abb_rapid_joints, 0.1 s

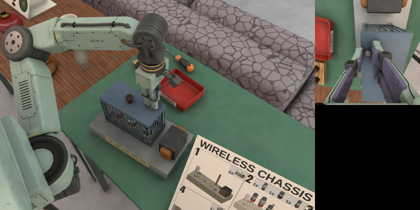R joints -77 114 61 117 -126 -102 -163, 571 58 200, 0 0 -100, -92 -38 0, 16. Torso joints 619. Base. Camera 318 -354 833, 32 49 -81, 83 -56 -2
MoveAbsJ [-77.4,114.5,60.9,117.3,-125.7,-101.8,-162.6], vmax, fine, tool0;
g_MoveTo 16.0;
Set_torso [618.8];
Set_base [0.0,0.0,0.0];

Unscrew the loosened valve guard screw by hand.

MoveAbsJ [-77.4,114.4,60.9,117.3,-125.7,-101.8,-162.5], vmax, fine, tool0;
g_MoveTo 30.3;
Set_base [-0.1,0.0,0.0];
